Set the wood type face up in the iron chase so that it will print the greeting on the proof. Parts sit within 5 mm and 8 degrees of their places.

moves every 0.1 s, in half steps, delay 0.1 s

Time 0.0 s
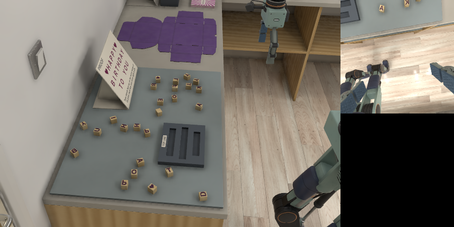C540 R590677545500600499499501600138e637567482

hold
B501499500
B503495499
B505489497
B508483495
B510478494
B512474494
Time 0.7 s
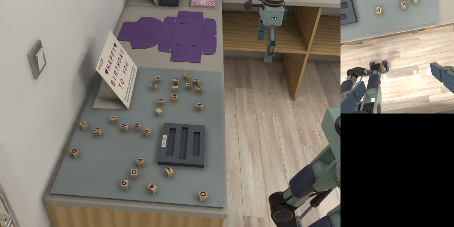C540 R589677549500600500500500600138e635567487

B514471493
B516468492
B517466491
B517465491
B517464491
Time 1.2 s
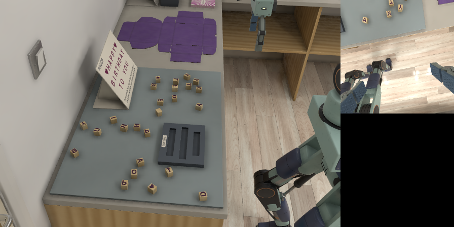C540 R583677568500600500503500600138e628567504

B517464491
B517466491
B515469492
B514471493
B512475494
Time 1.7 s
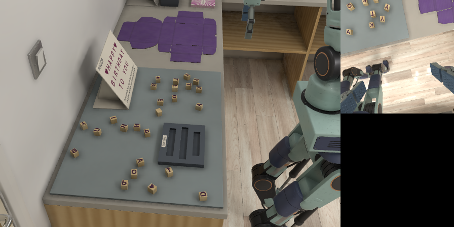C540 R578677589500600499506501600138e620567524

B510479495
B508483496
B506488497
B503494498
hold
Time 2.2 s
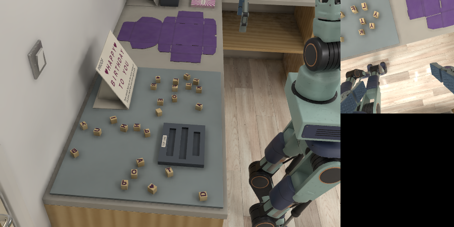C540 R575677602500600499508501600138e616567535

hold
hold
hold
R493504485500506500482
R481510465500512500465
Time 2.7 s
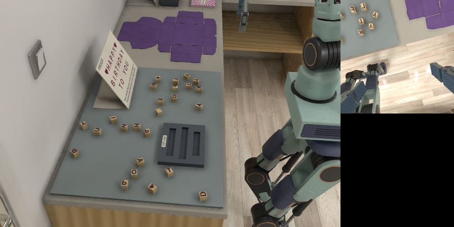C540 R575677602500600499508501600138e616567536

R464520434500524500500
R450530409500534500460
R442532393500538500467
R441534389500540500464
R441534389499540501500
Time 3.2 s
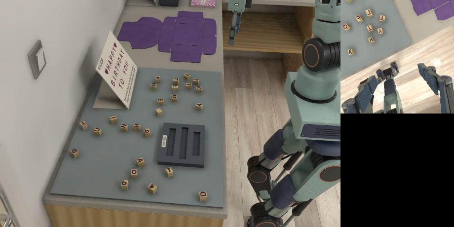C540 R565683582500600500532500595089e613565527

R441534389499542501475
R441534389499542501500
R439536387499542501470
R439536387499542501500
R441534386499542501500
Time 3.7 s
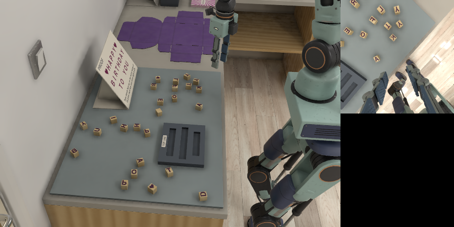C540 R549693552500600501566499575041e607565521

R439534387497542503500e455512500
R441534389497540503500
R439536387497542500500
R438536386499542501500
R441536389499542501500
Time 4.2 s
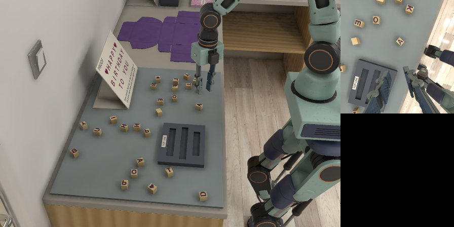C540 R533702520501600500590499544032e593569519

R444532389499542501500
R441534389499542501500
R441536389499540501500e436538451
R442534390500540503500e440540447
R442534390500542503500
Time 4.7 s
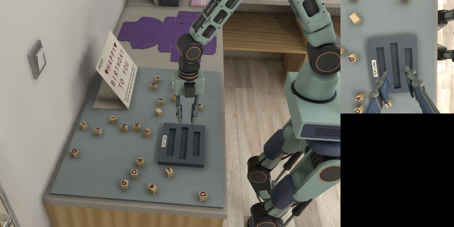C540 R517712489501600500600499506032e573578507

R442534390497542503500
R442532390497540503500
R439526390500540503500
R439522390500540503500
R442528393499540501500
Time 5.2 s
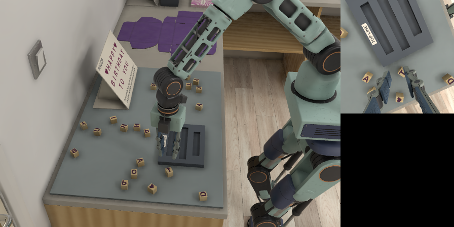C540 R501721458501600501594499467032e559592487

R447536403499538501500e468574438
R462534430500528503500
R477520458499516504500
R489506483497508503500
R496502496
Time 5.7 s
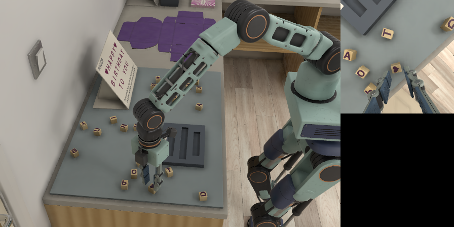C540 R490729436501600501581500441032e552609472

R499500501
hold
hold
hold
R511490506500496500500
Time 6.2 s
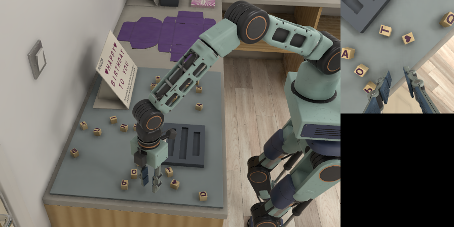C540 R489729435500600500580500440032e552609472

R527482510500492500500
R557488519500486500500
R578502526500482500500
R568510522500484500500
R544512515501490499500
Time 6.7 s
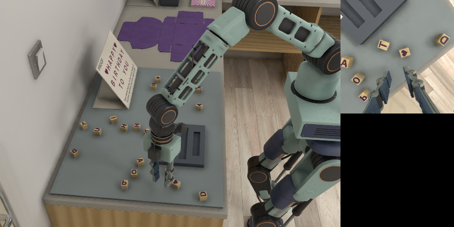C540 R500727439499600500586500449032e557600475

R518508507
R504502501501498499500
R500500500
hold
R501502501
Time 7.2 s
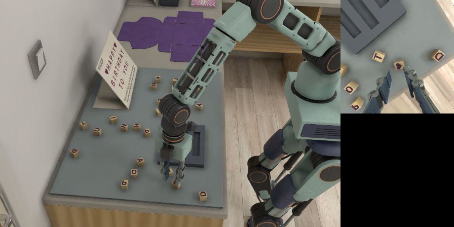C540 R506728441500600500588500453032e559597475

R506506503
R509508503
R511506503
R511506503
R509512503
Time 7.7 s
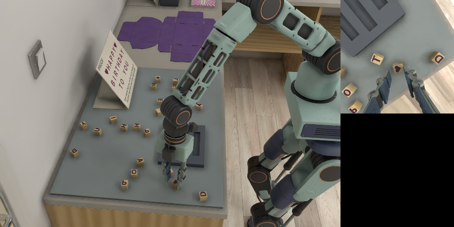C540 R508730442500600500588500453032e559597475

R503518500
R500520500
R500516500
R500508500
hold
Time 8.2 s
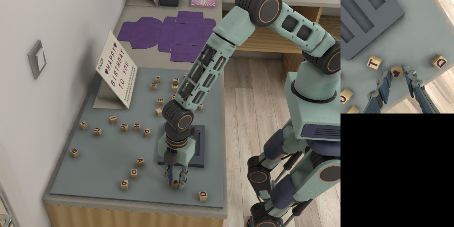C540 R509734442500600500588500453032e558599474

hold
R500500500500500500482
hold
hold
hold
hold
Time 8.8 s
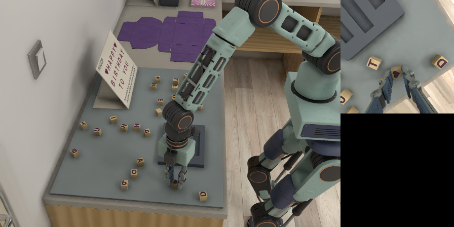C540 R509734442500600500588500453023e558599474

hold
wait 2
R500474500e507486513
R500452500
R500454511500498500500
R500470525500494500500
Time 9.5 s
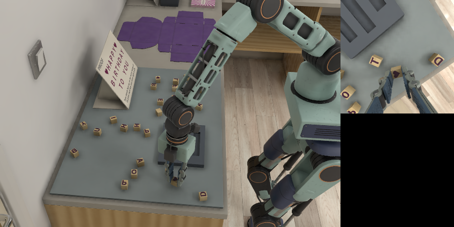C540 R509729442499600500588501453023e560596476

R499466550500490500500
R498456574500486500500
R498468593499482499500
R497488606500480497500
R498498610501480499500e501486568
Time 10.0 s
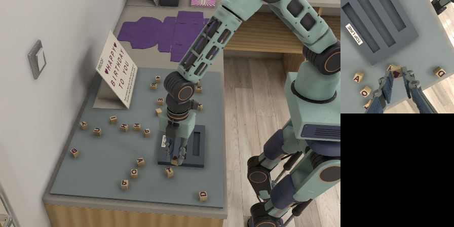C540 R509719458499600500593501463023e564587487

R500500609503480500500
R500500609500482500500
R498504608500482500500
R498514602501482501500
R500522595503482500500
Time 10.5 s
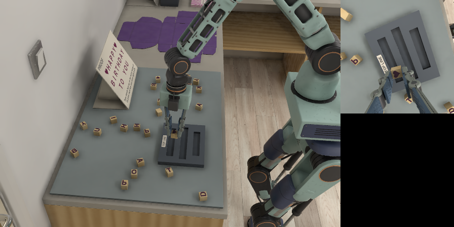C540 R508719488499600499598501481023e565584505

R499522569501488499500
R499516541500492500500
R500512517
R501510504
R500506500
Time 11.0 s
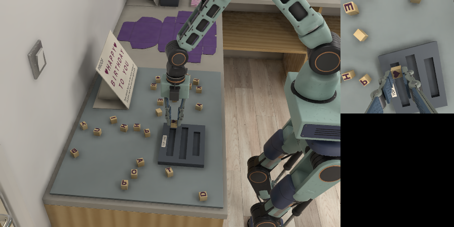C540 R508724504499600499600501492023e563586514

hold
hold
R494506500
R490512502
R494518503
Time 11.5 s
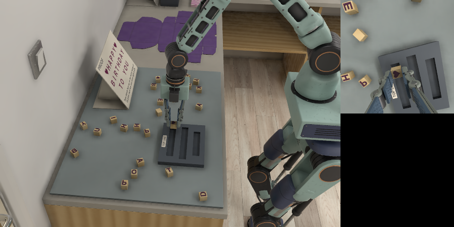C540 R507726504499600500600501492023e562587514

R499520501e487512507
R500520500e489512506
R499518501
R500516503
R501514504
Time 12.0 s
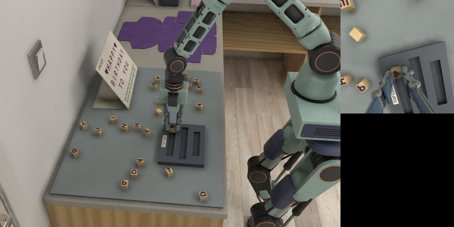C540 R507731505499600500600501492023e559591515

hold
R500502503
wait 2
R500502503500500500510
R500502503500500500509
hold
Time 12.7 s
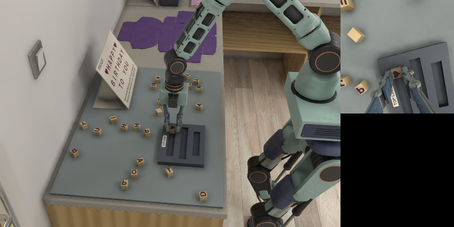C540 R507732505499600499600501492026e558592515

hold
hold
hold
R500478500
R499460499500498500500
R497468500500488500500
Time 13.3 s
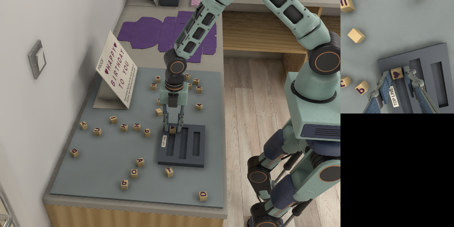C540 R507731505499600499600501492032e559591515

R490484502501472499500
R480486503501446499500
R475482503500422500500
R470484507500410500500e498514542
R465488507501404501500e492522545
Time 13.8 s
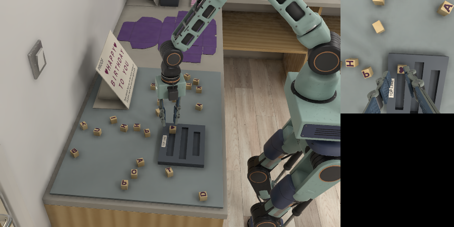C540 R503724506499600500595501531032e561590519

R462494507501404501500
R460498506500404500500
R462502507501404499500
R462504507501402499500
R460504506500402500500e483542537
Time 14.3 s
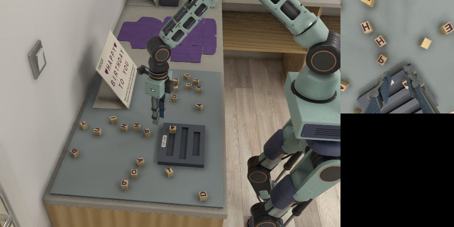C540 R493722508500600500533500595032e557597530

R460506506500402500500e485544536
R463510509501404501500e483546528
R463514506501404501500
R463514506500404500500
R465516507500402500500
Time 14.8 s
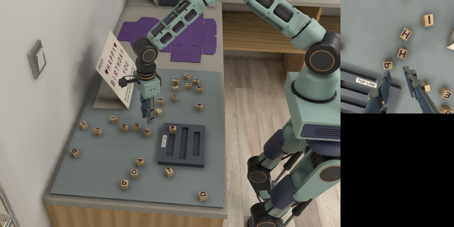C540 R482725509500600500444500583032e552610538

R465516507500404500500
R468514505501412501500
R477510503500436503500e489534509
R486506503499460501500
R493502501500482500500
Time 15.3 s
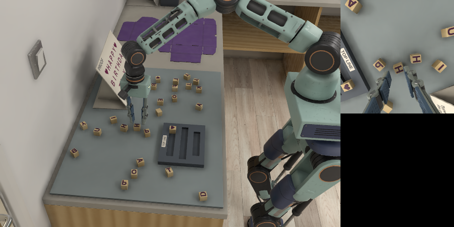C540 R473728511500600500401500515032e548623541

R497500500
hold
hold
R500516500
R500528500500498500500
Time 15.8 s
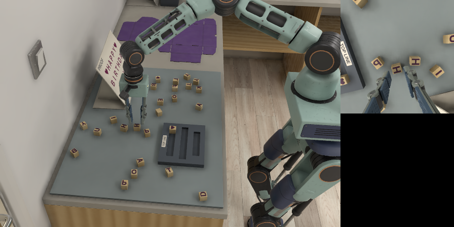C540 R472728511500600500400500507032e547624541

R500528500
R500518500
R500508500
hold
hold
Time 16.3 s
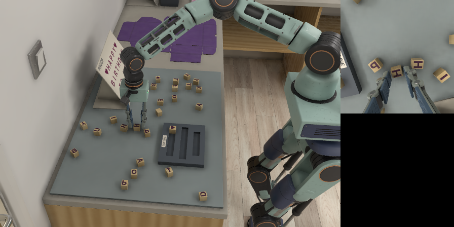C540 R472734511501600500400501506032e546627540

R500500500500500500482
hold
hold
hold
hold
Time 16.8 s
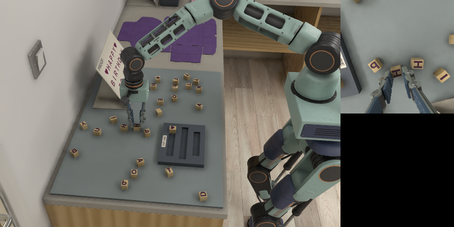C540 R472734511501600500400501506023e546627540

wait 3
R500474500
R500452500500502500500
R504460499500514500500
R511484497500530500500
R518486493500554500500
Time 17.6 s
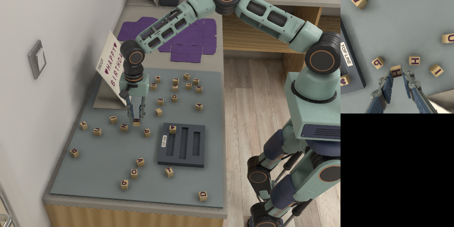C540 R473727511500600500401500511023e548622540

R524478490500578500500e516460496
R528474488500590500500e518456493
R530476490499594499500
R534480486497598500500
R537488485497600500500
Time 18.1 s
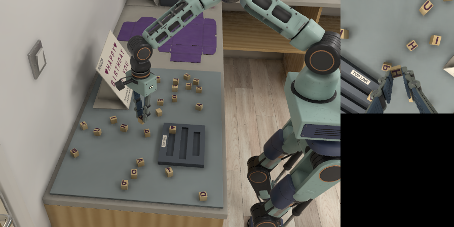C540 R479722509500600500432500574023e552611538

R539496485499598499500
R538498484499598499500e514460472
R538500484499596499500e515464470
R539502485499598499500e514464466
R538504487499596499500e514468463
